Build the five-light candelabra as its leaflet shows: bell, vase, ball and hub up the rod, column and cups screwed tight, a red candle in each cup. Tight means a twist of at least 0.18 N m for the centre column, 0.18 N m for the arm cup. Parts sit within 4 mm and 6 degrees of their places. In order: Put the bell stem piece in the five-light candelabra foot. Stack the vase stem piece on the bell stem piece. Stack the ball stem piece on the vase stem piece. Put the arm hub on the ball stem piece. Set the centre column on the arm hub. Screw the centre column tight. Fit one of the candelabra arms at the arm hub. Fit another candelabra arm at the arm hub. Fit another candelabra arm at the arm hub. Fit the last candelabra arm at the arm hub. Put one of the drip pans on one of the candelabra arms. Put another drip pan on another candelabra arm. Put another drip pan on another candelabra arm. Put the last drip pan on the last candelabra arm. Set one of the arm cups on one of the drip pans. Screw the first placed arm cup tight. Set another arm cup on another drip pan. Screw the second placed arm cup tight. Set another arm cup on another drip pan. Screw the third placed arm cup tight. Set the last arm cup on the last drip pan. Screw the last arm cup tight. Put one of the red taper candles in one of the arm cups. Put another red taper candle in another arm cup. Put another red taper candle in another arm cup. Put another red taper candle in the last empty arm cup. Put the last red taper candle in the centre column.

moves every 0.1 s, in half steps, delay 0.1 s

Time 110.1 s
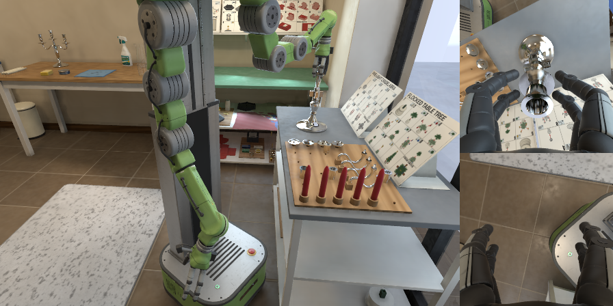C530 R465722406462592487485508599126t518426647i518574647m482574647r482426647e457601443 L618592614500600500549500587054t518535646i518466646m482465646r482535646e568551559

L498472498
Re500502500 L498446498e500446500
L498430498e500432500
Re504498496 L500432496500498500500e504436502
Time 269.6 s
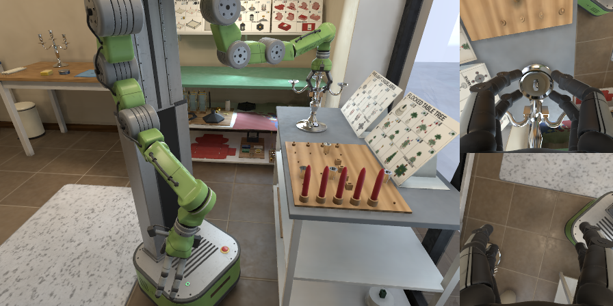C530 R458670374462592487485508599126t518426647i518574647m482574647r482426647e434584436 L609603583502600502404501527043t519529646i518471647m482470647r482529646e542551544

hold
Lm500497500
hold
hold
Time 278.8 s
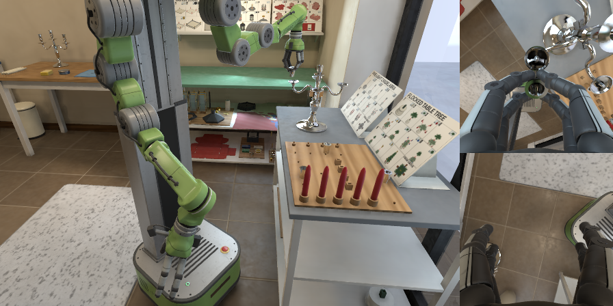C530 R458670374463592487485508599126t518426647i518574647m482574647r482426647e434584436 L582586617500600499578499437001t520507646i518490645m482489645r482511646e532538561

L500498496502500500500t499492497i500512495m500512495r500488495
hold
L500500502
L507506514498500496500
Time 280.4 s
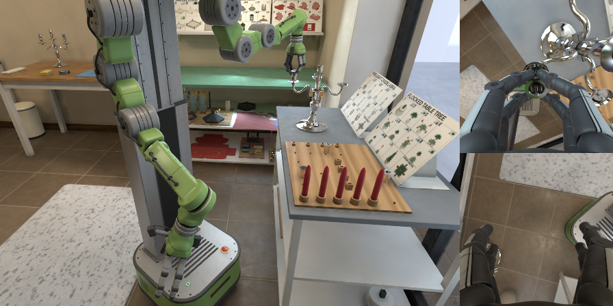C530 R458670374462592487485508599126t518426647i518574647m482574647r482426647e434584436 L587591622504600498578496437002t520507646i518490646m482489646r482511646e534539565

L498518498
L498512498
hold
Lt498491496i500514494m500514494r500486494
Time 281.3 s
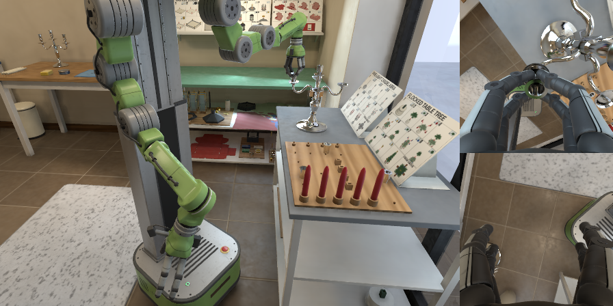C530 R458670374463592487485508599126t518426647i518574647m482574647r482426647e434584436 L587594622503600497574496433001t520507645i518490646m482489646r482511646e534541565

L498500498504600496500t499489495i500517492m500518492r500482492
L498500500504612496500
L498500500504614496500
L500500500504614496500
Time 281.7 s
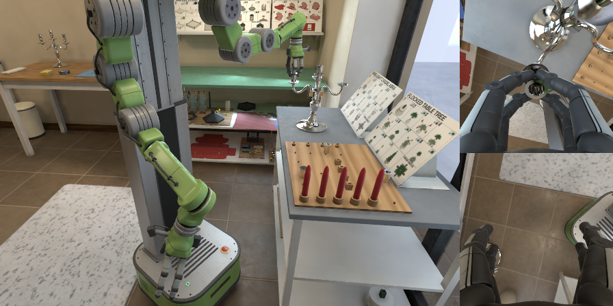C530 R458670374463592487485508599126t518426647i518574647m482574647r482426647e434584436 L587594622504600497518497402001t520507645i518490646m482489645r482511646e534544565

L500500498504614496500
L500500498504614496500
L500500498504614496500
L500500498504614496500
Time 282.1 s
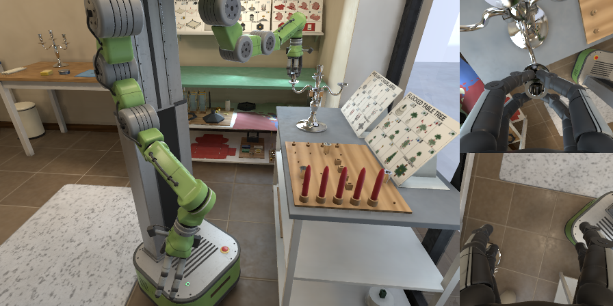C530 R458670374463592487485508599126t518426647i518574647m482574647r482426647e434584436 L587594622504600497440500420001t520507646i518490646m482490645r482511646e535547566

L500500498504614496500
L498500500504614496500
L498500498504614496500
L498500500504614496500
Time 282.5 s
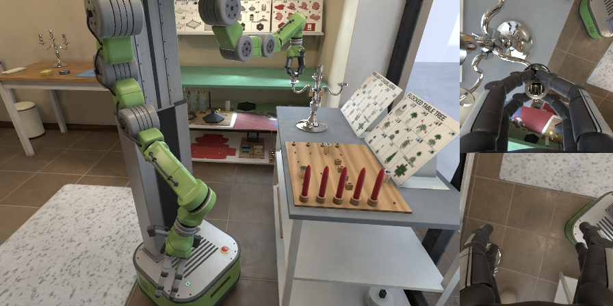C530 R458670374463592487485508599126t518426647i518574647m482574647r482426647e434584436 L587594622504600497401503489001t520507646i518490646m482490645r482511646e535550567

L500500498502614496500
L498500498502612496500
L498500498504612496500
L498500500506614496500
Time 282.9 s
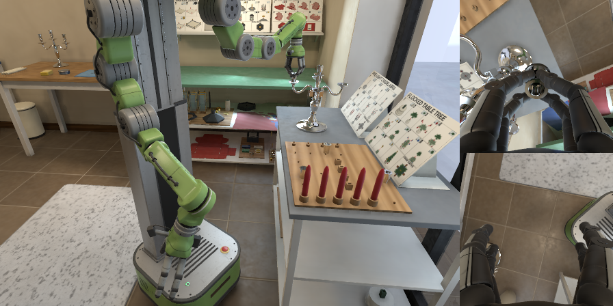C530 R458670374463592487485508599126t518426647i518574647m482574647r482426647e434584436 L587594622504600496424505565000t520506646i518490646m482490645r482511646e536552567

L500500498504614496500
L500500498504614498500
L500500498504614498500
L498500498504614496500
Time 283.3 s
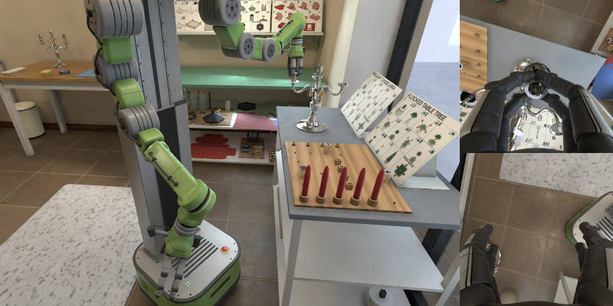C530 R458670374463592487485508599126t518426647i518574647m482574647r482426647e434584436 L587594622503600497496504600000t520506646i518490645m482490645r482511646e537554568

L498500498504614496500r500483492
L498502500504612496500t499495497i500511495m500511495r500489495
L500500498504602496500t499506500i500499499m500499499r500500499
L498500498502546498500t499513501i500491501m500491501r500508501
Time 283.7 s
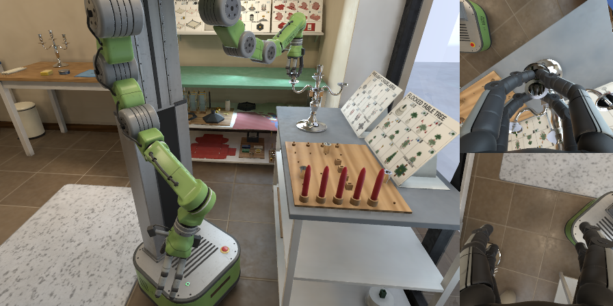C530 R458670374463592487485508599126t518426647i518574647m482574647r482426647e434584436 L587594622503600497570500571001t520506645i518490646m482490645r482511646e537556568

L500500498498480500500t499513501i500490501m500490501r500509501
L498500500496428502500t498512501i500489501m500490501r500510501
L498498500496400504500t499505501i500494501m500495501r500505501
L496496500498388504500t499500500i500499500m500499500r500501500
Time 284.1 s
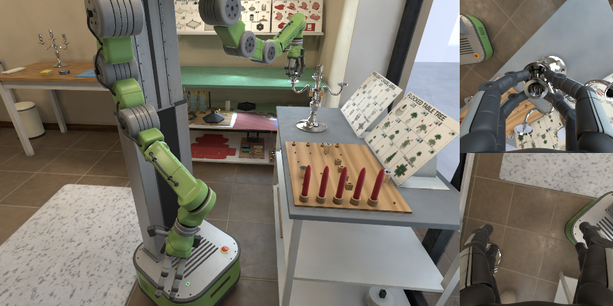C530 R458670374462592487485508599126t518426647i518574647m482574647r482426647e434584436 L587595622503600497570500572023t519520646i518481646m482481646r482519646e537556568

L496496498496386504500
L496496498496386502500m500501500
L498498500496388504500i500501500
L498498500496388504500
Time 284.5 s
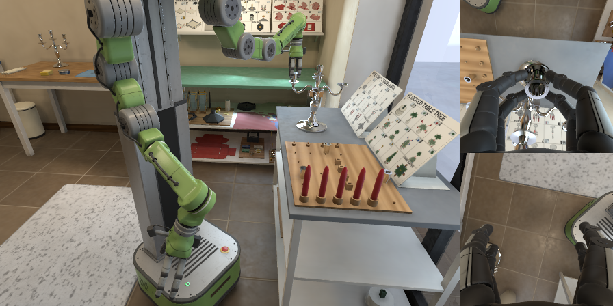C530 R458670374463592487485508599126t518426647i518574647m482574647r482426647e434584436 L587595622503600497496504600025t518520646i518479646m482480646r482520647e536553568

L498498500496386504500
L496498500496386502500
L496496500496386502500
L496496498496386504500
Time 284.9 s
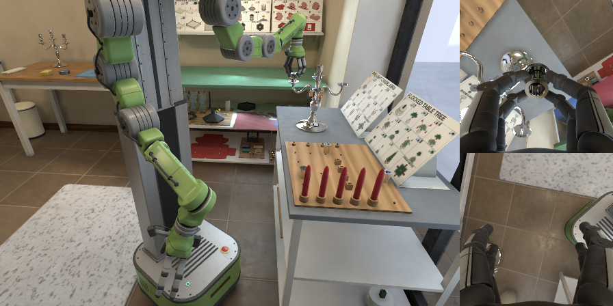C530 R458670374462592487485508599126t518426647i518574647m482574647r482426647e434584436 L587595622503600497424505565025t518520646i518480646m482480646r482520647e536549567

L498496498496386504500
L498498500496386504500
L498498500496388502500
L498498500496388502500
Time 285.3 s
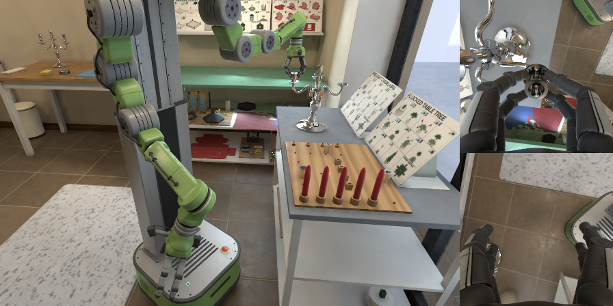C530 R458670374463592487485508599126t518426647i518574647m482574647r482426647e434584436 L587594622503600497401503488024t518520646i518480646m482480646r482520647e535545566

L496498500496388504500
L496496500496386504500
L498496498496386502500
L498498498496386502500
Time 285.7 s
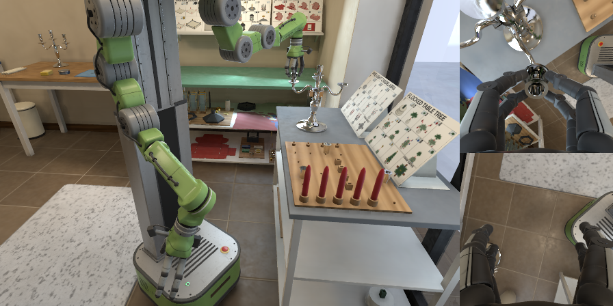C530 R458670374463592487485508599126t518426647i518574647m482574647r482426647e434584436 L587594622504600497440500420024t518520646i518480646m482480646r482520647e534539565

L498498498496388504500
L498498500496388504500
L498498500496386502500t500498500i500502500m500503500r500497500
L498498500496386502500t500495500i500505500m500505500r500495500
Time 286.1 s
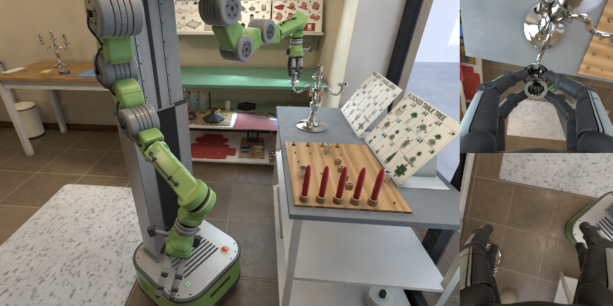C530 R458670374463592487485508599126t518426647i518574647m482574647r482426647e434584436 L587594622503600497518497402024t518520646i518480646m482480646r482520647e534534565

L496496500496398504500
L496496498498454502500t500495500i500505500m500505500r500495500
L498498498502520498500t500495500i500505500m500505500r500495500
L498500500504572498500i500505500m500505500r500495500
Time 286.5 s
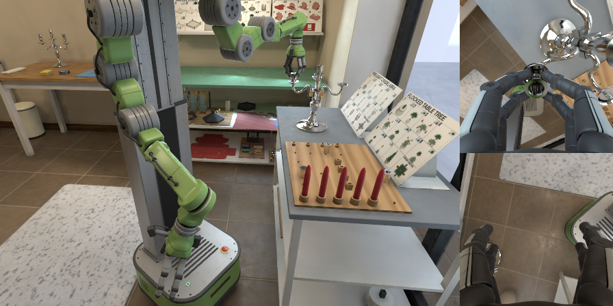C530 R458670374463592487485508599126t518426647i518574647m482574647r482426647e434584436 L587594622504600497573495431015t518515646i518484646m482485647r482516647e534533565

L498498500504600498500t501500500i500501500m500501500r500499500
L498498498504612496500t500496498i500507497m500507497r500493497
L498500498504614496500t500491495i500514493m500514493r500486493
L496500500504614496500t499487494i500520491m500519491r500481491
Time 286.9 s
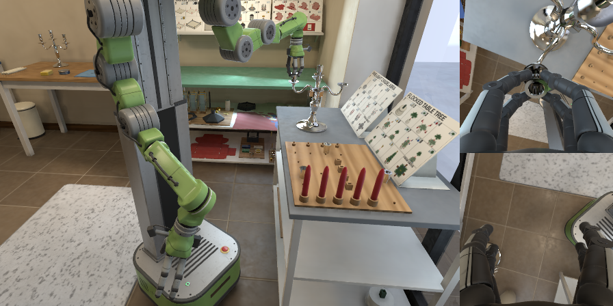C530 R458670374463592487485508599126t518426647i518574647m482574647r482426647e434584436 L587594622504600498518497402011t519513646i518486647m482488646r482513647e534536565

L498498500504614496500i500518492m500517492
L498498500504614496500
L498496498504614496500m500515493
L496496498504614496500
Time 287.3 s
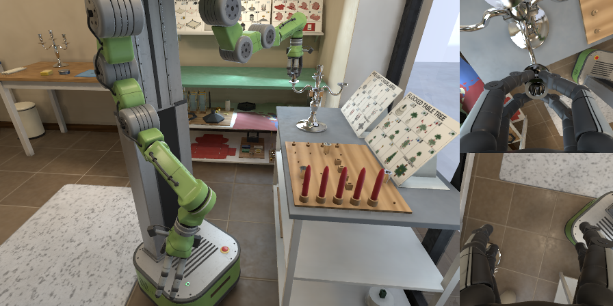C530 R458670374462592487485508599126t518426647i518574647m482574647r482426647e434584436 L587594622504600497440500420005t519510645i518489645m482491645r482510645e534540565

L496498500504614496500
L498498500504614496500
L498498500504614496500
L498498498504614496500
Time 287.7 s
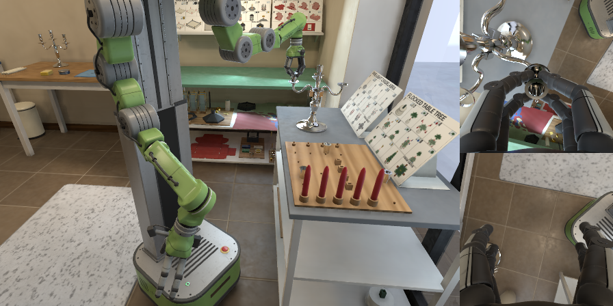C530 R458670374463592487485508599126t518426647i518574647m482574647r482426647e434584436 L587594622504600497401504489005t519510645i518489645m482491645r482510645e534543566

L498498500504614496500
L498496500504614496500
L498498500504612496500
L496498498504612496500
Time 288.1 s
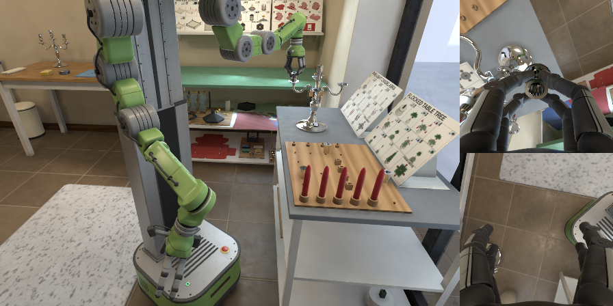C530 R458670374463592487485508599126t518426647i518574647m482574647r482426647e434584436 L587594622504600496425505565005t519510645i518489646m482491645r482510645e535547567

L496498498504614496500
L498496498504614496500
L498496500504612496500
L498498500504612496500
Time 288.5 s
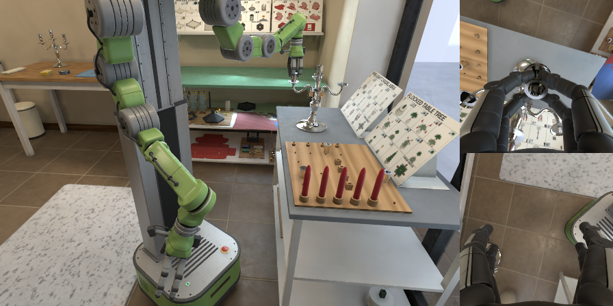C530 R458670374463592487485508599126t518426647i518574647m482574647r482426647e434584436 L587594622503600496496504600005t519510645i518489645m482491645r482510645e536550567

L496498498504614496500t499491496m500515493
L498498498504614496500t499495497i500510495m500509495r500490495
L498498498504606496500t499504500i500499499m500498499r500501499
L498498498502568496500t499509501i500492501m500490501r500509501
